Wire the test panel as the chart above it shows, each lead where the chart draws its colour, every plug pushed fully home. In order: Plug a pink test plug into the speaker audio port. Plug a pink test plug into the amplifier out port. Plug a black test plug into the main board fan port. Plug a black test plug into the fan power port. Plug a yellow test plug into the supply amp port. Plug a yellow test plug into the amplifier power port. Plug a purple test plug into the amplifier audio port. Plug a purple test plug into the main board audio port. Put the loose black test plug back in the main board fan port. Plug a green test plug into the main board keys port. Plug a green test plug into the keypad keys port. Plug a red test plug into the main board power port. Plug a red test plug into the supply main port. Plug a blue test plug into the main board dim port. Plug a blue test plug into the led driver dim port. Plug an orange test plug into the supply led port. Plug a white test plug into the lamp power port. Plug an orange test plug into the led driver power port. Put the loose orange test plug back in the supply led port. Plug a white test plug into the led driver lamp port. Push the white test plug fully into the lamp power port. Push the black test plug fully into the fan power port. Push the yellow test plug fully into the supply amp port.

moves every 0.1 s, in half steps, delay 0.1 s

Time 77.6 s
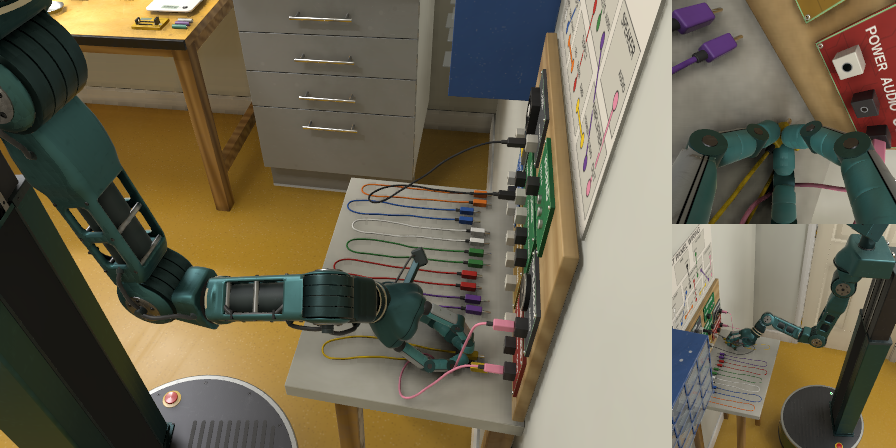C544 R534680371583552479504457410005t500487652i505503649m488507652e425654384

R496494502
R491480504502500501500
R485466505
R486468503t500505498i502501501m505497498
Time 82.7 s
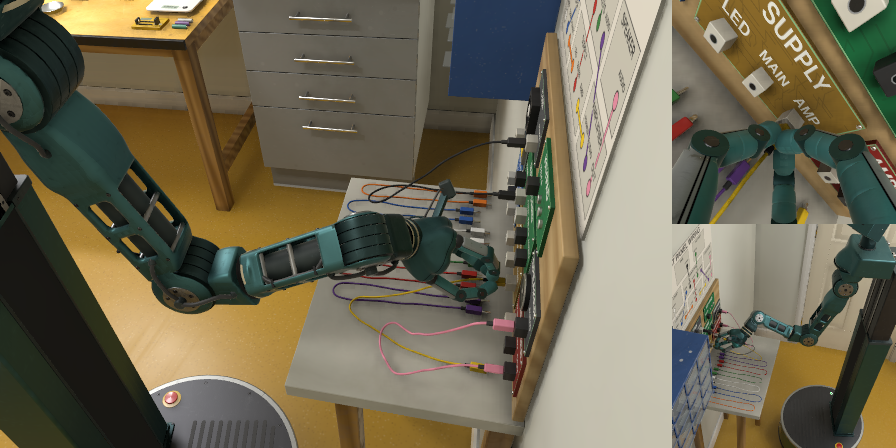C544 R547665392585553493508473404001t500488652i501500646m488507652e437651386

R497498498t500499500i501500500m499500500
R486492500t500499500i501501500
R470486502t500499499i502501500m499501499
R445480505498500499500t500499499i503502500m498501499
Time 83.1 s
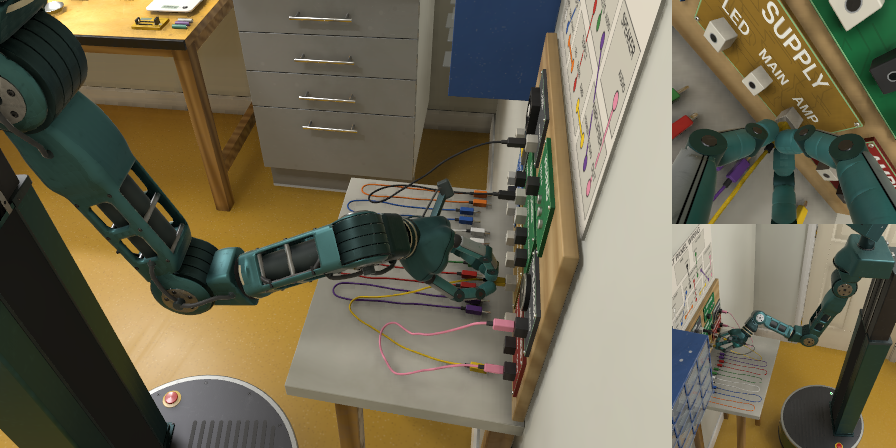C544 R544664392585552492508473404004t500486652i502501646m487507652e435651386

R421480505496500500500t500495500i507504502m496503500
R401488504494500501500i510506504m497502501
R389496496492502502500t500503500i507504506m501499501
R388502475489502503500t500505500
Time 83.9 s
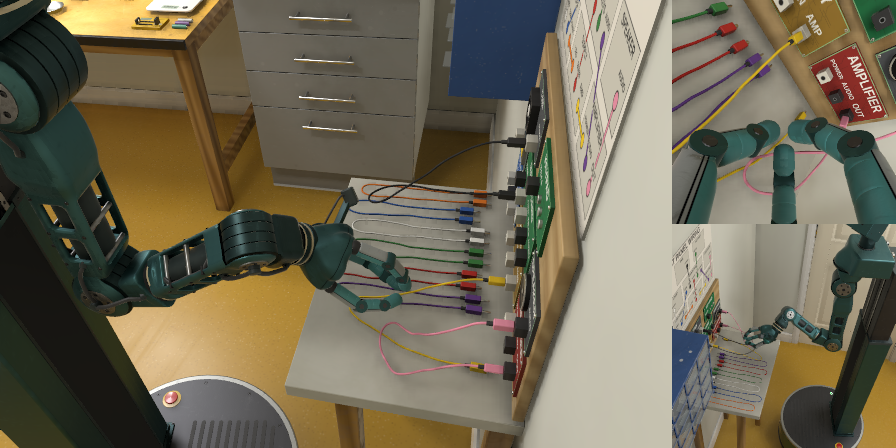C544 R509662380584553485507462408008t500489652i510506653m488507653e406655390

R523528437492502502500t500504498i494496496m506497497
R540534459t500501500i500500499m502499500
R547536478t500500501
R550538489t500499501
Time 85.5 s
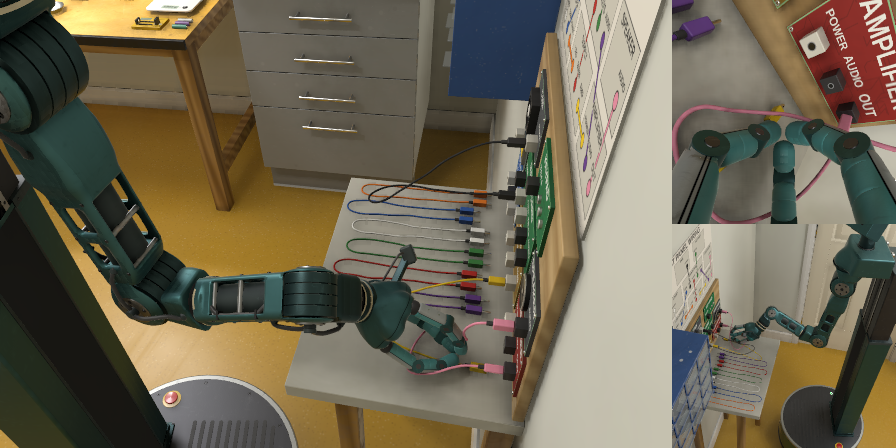C544 R534674366582553478503458409008t500487653i510506652m489506652e426653383

R533512492t500494500m494503500
R515522495
R506524499
R501522498
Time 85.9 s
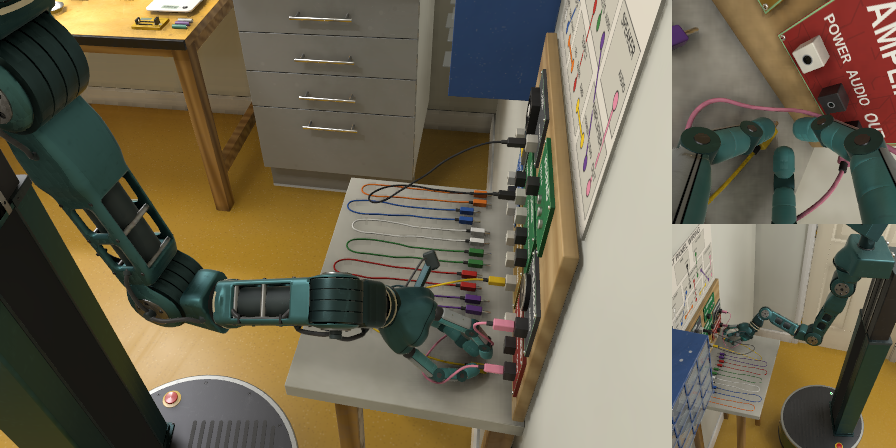C544 R537678365582553478503458409020t500482653i516509652m484509652e429653382

R500516500t500503500i497499500m502499500
R500512500t500503499i497498499m503499499
R500510500t500505498i494497497m506497497
R497508501t500504500i497498500m503498500
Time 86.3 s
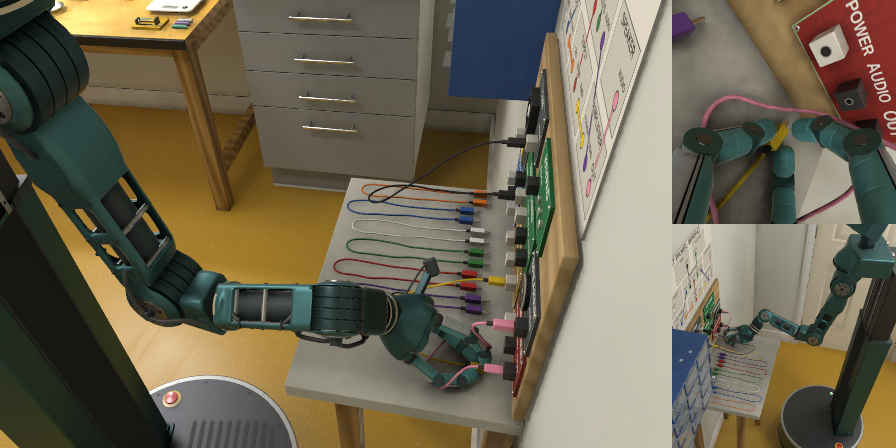C544 R537680365582553478503458409014t500485652i513507652m487508652e429653382

R497508501t500499501i497499501m498501501
hold
Rt500501500i499500500m501499500
Rt500505498i496497497m506497498
Rt500506498i495497496m507496497
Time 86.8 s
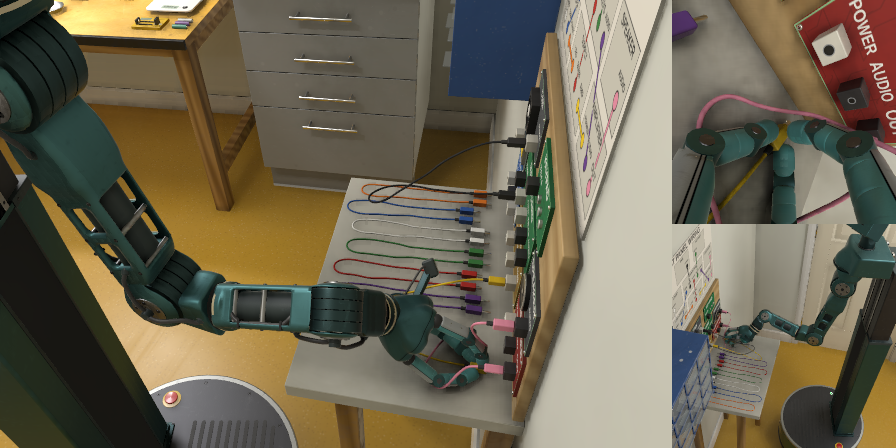C544 R537680365582552478503458409011t500486652i510506652m487507652e428653382

hold
R497502501
R493494500
R489480503
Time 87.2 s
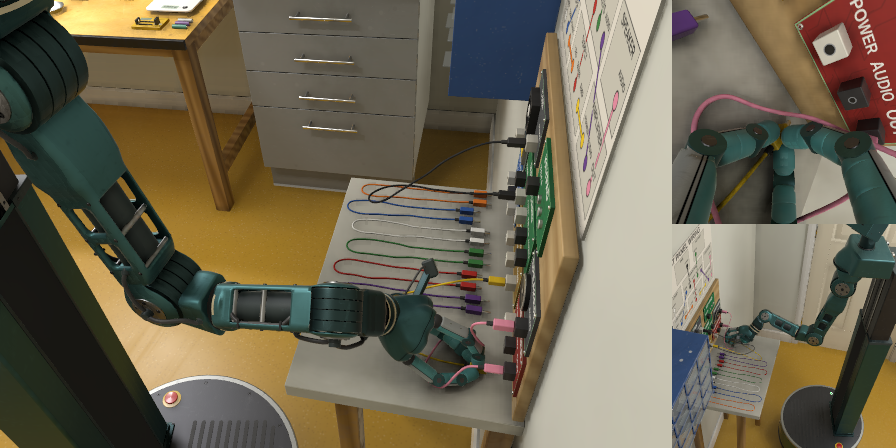C544 R537680365582553478503458409006t500487652i506503649m488507652e428653383

R485464505i501500501m505497498
R486466503t500503499i502501502m503498499
hold
hold
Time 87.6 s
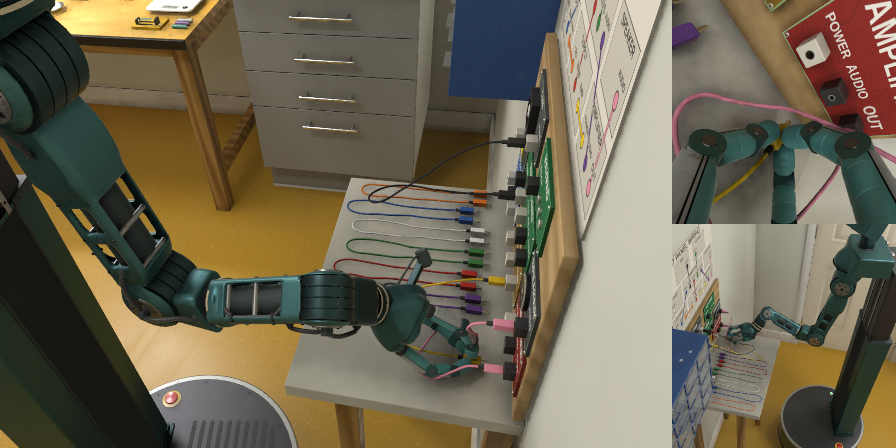C544 R534674365582553478503458409008t500487653i507504650m488507652e427653383

R502500501t500504498m505497498
hold
R494494501t500506498i498499499m507496497
R487486501t500506497i497498498m508496496
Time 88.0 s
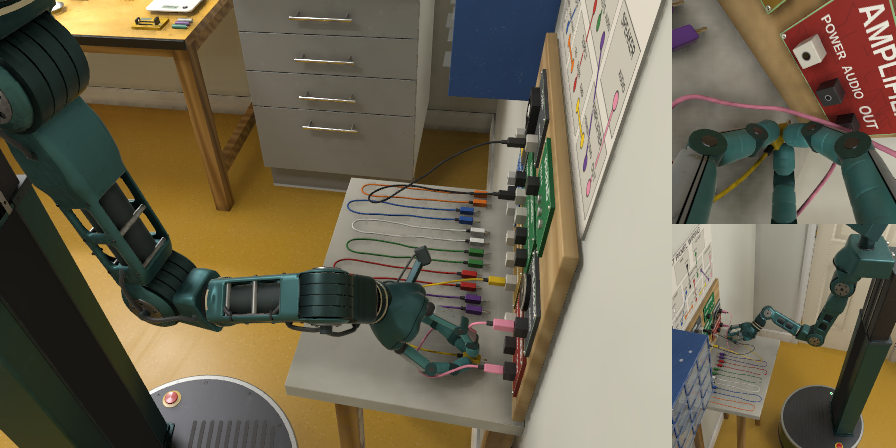C544 R534674366582553478503458409008t500487652i507504650m488507653e427653383

R480476509t500507497
R476464523m508495496
R485462535500496500500
R503470547499492502500
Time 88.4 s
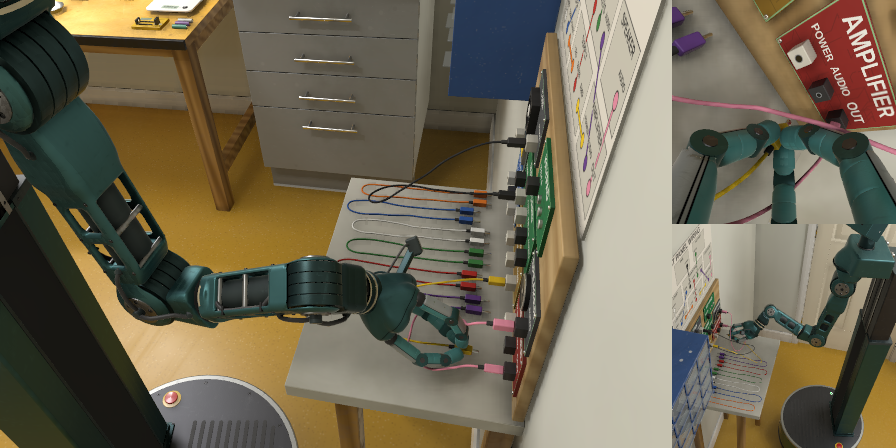C544 R530668369582553478503458409005t500487652i505503649m488507653e424654384

R526482542499492502500
R542492527
R543498511500498500500
R533500500
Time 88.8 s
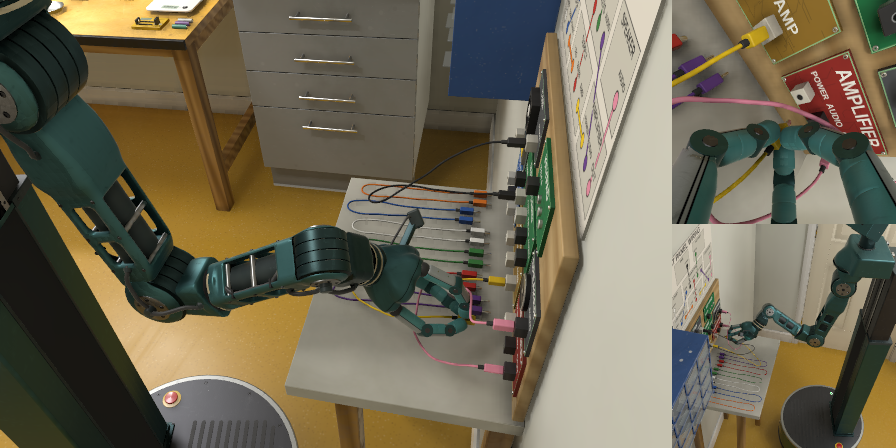C544 R537665376582554481507457410005t500487652i505503649m488507652e431652384

R518500497
hold
hold
hold
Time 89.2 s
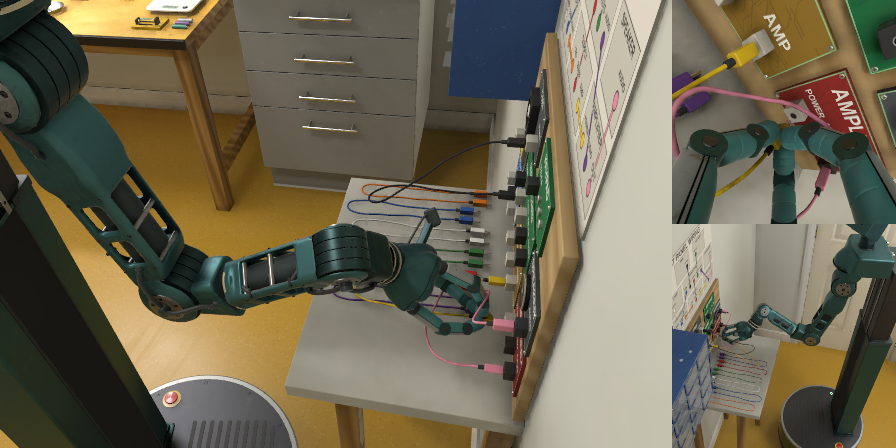C544 R539665376583553482507457410005t500487652i505503649m488507652e433652384

hold
R505500496
R510500495500498500500
R512500496
R510500499
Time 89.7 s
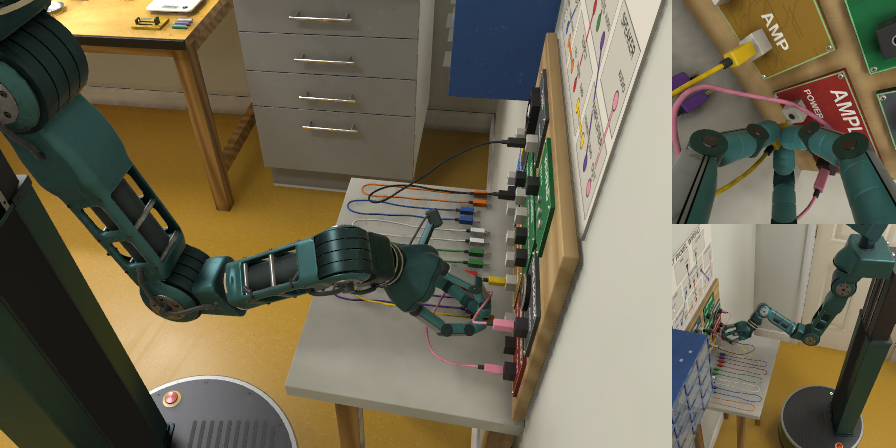C544 R540665375583553482508457410005t500487652i505503649m488507652e435651383

R507500500
R506498499
Rt500508497i498499499m510494495
R504500498t500509496i496498498m511493494
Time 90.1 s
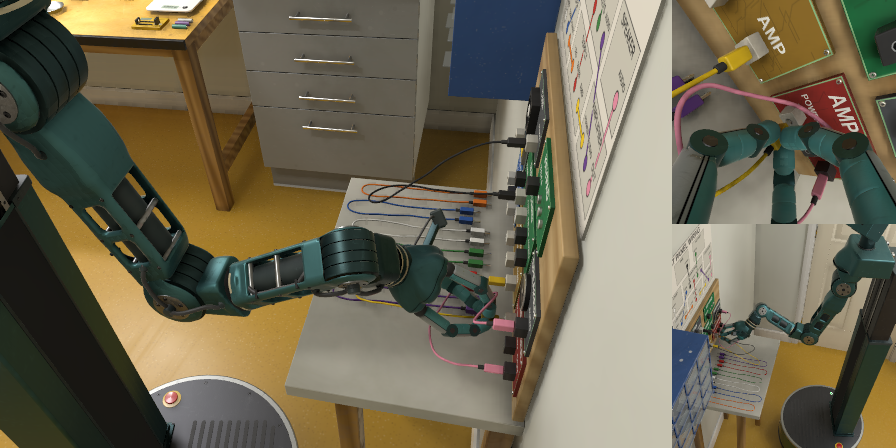C544 R542665375583553482508457410005t500487652i505503649m488507652e436651383

Rt500510495i495497497m513493493
Rt500512494i494496496m515492491
Rt500513493i493496495m516491490
R506500499t500514493i493496496m518490489
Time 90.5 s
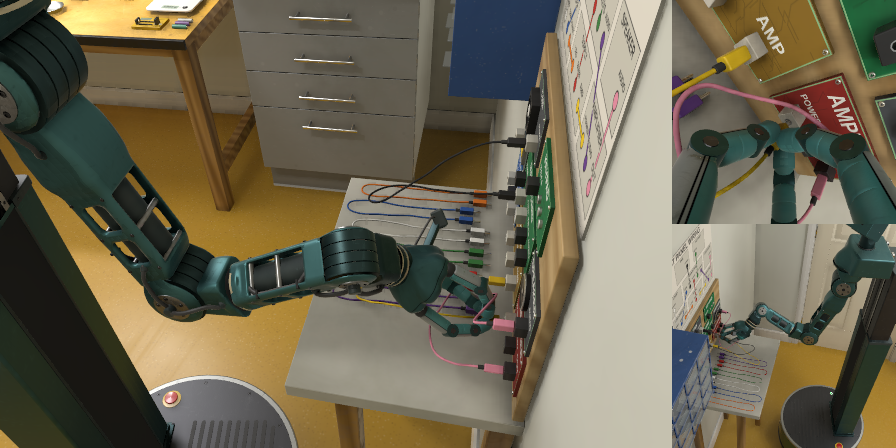C544 R542665375583554482508457410002t500488652i501501647m488507652e436651383

R511500497
R514500497i493496496
R515502495
R518502495
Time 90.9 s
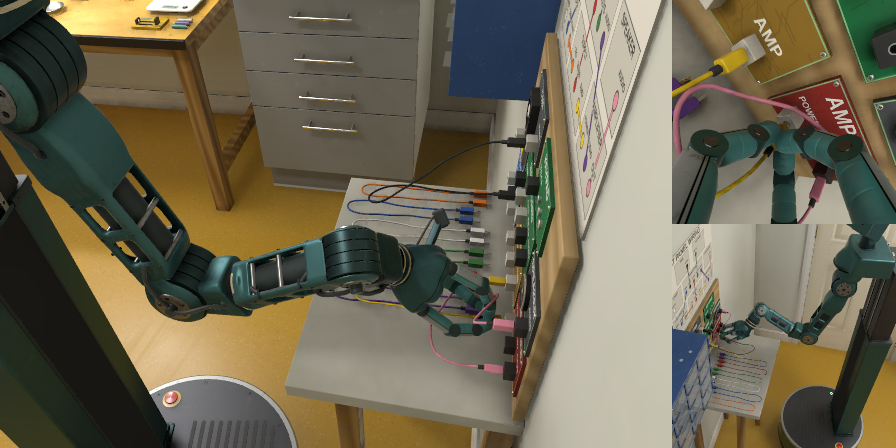C544 R543665375583554483508458410001t500488652i500500647m489507652e437651382

R520502494
R520504494
hold
hold
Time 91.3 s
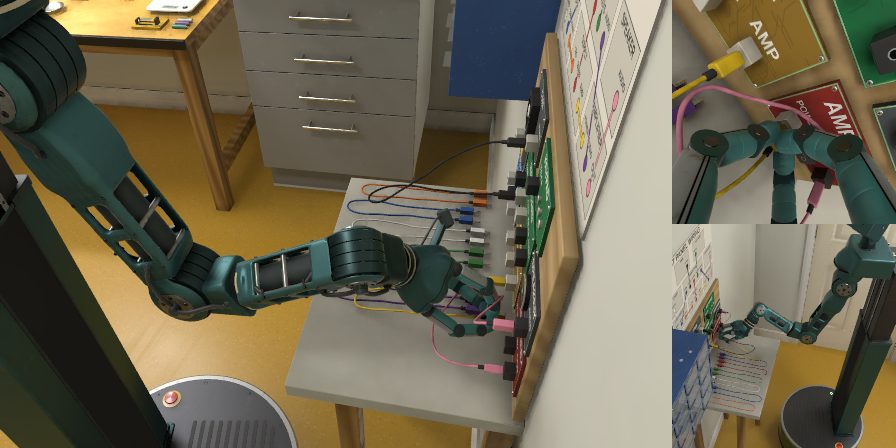C544 R544665375582554483509458410001t500488652i500500647m489507652e438650382

hold
hold
R512502496
R508502495
R504502498t500510495i498499499m513492493
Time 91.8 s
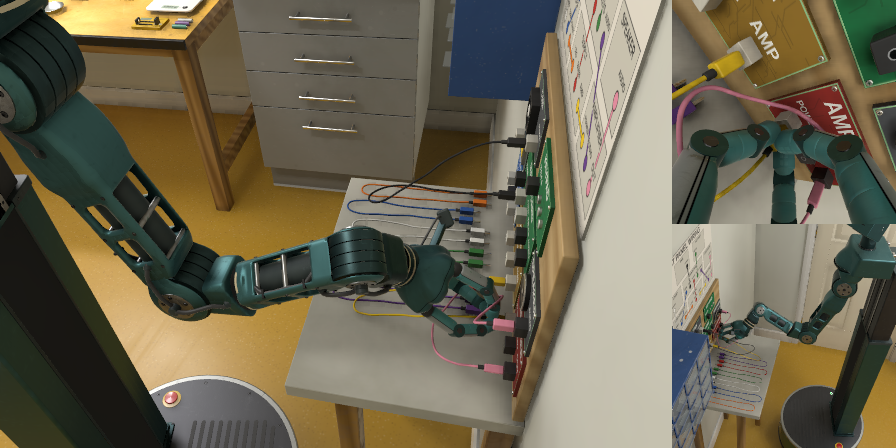C544 R544665375583554483509458410001t500488652i500500647m489507652e438650382

R498500499t500503498i506504503m505497498
R487492501t500494500i515509505m495503500
R473482505t500493500i517510505m494503500
R456470510t500493500i512507504m494503500
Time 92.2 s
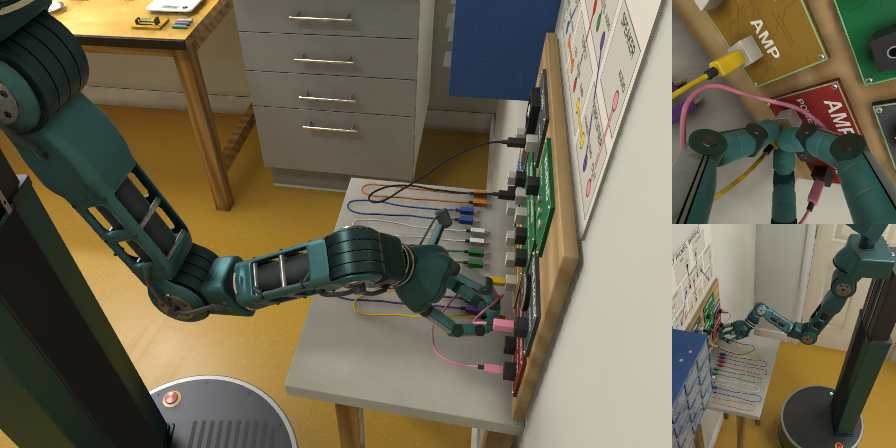C544 R542664375583553482508457410011t500484652i509505650m487508652e436651383

R443460511t500497500i505503501
R437456514m499501500
R437458514t500501500
R450468511
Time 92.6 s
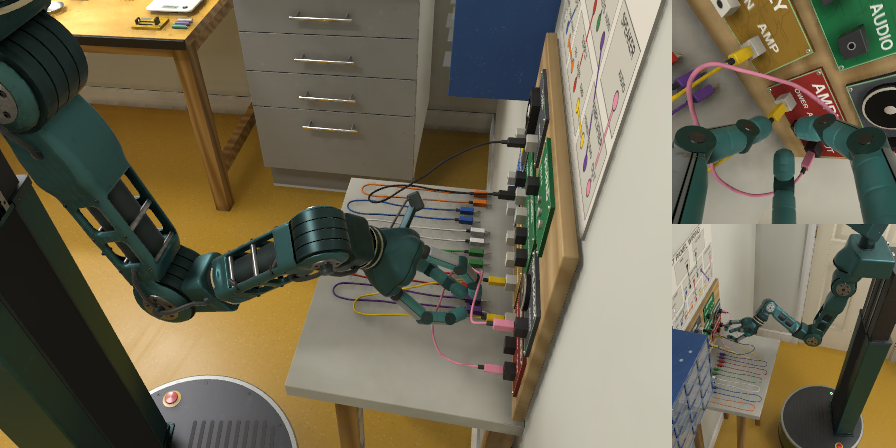C544 R528654378583553482508457410023t500480652i517510652m483510652e428653384

R467478508
R483490504
hold
R500500500
